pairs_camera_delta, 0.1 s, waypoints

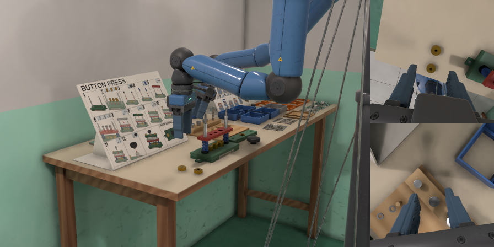R 52 -38 1888, -32 94 11, -37 -23 90, 42. L -8 26 1401, 0 97 25, 40 -23 89, 52. Base. Camera 502, 0 -97 -25

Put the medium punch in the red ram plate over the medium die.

R: position x=+0 y=+14 z=+5 | L: position x=+0 y=+0 z=+0 rotation rx=+0.0 ry=-0.1 rz=+0.0
